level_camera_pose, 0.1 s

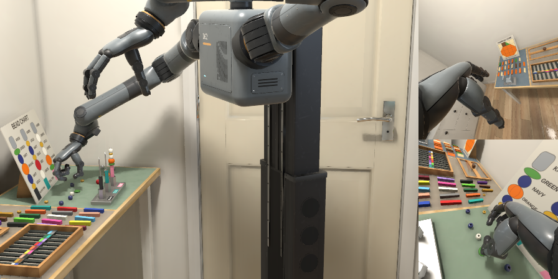R -500 586 1871, 15 97 -21, -83 1 -56, 13, tips 17 26 107, 26 67 109, 6 44 75, -13 40 67. L -193 169 1155, -6 100 -1, 92 6 38, 96, tips 17 13 122, 29 -106 123, 6 -107 125, -18 -107 121. Base. Camera 639, -1 23 97, 100 2 0
R375646718515597479417501444013t500500500i500500500m500500500r500500500 L452542539494600499592506538096t500500500i500500500m500500500r500500500 B500500500

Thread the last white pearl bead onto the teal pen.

R373651718514597478413501450013
